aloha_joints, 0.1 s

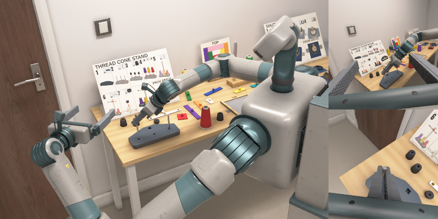R joints 79 22 -87 107 -141 76 71, 707 23 122, 64 22 -73, 32 -95 0, 6. L joints 32 46 18 106 -63 83 -30, 557 340 394, 36 -93 -9, -93 -37 3, 128. Torso joints 630. Base. Camera -315 947 1019, 57 -63 -52, -76 -64 -6
[0.566, 0.795, 0.307, 1.855, -1.095, 1.451, -0.520, 1.00, 1.372, 0.377, -1.512, 1.864, -2.453, 1.321, 1.236, 0.05, 0.630, 0.000, 0.000, 0.000]

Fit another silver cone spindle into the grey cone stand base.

[0.566, 0.794, 0.308, 1.854, -1.094, 1.452, -0.521, 1.00, 1.355, 0.383, -1.519, 1.861, -2.467, 1.294, 1.223, 0.00, 0.630, 0.000, 0.000, 0.001]
